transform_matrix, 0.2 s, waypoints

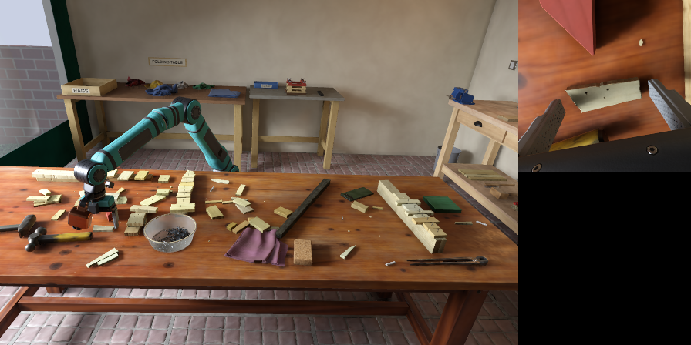R 854 -401 795, 0 0 -100, -2 100 0, 98. Base. Camera 1891 183 1543, -90 1 -44, 0 100 4
matrix: -1.000 -0.017 -0.001 0.854 -0.017 1.000 0.001 -0.401 0.001 0.001 -1.000 0.795; gripper: 0.098
base: 0.000 0.000 0.000

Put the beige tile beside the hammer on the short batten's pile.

matrix: -1.000 -0.030 0.001 0.853 -0.030 1.000 0.000 -0.401 -0.001 0.000 -1.000 0.784
